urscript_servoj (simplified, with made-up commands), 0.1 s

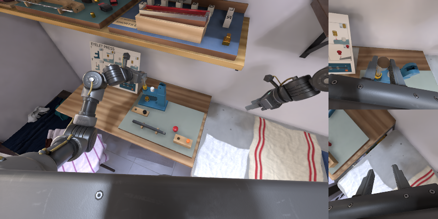R joints 65 68 -73 102 -64 -6 -102, 515 -426 1055, 28 24 -93, 65 -76 0, 44. L joints 32 13 -10 92 -56 -50 -134, 686 146 1089, 71 -41 -58, -51 -86 -1, 27. Torso joints 917. Base. Head 2 57. Camera 121 2 1600, 54 2 -84, 3 -100 0
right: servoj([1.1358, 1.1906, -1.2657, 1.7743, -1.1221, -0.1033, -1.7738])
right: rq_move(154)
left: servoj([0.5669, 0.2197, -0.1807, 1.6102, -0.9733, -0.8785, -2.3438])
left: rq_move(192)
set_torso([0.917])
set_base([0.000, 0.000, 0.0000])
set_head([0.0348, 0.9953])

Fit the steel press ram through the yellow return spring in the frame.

left: servoj([0.5339, 0.2256, -0.2031, 1.5818, -0.8857, -0.8365, -2.4149])
left: rq_move(255)
set_base([0.000, 0.000, 0.0004])
set_head([0.0371, 0.9939])
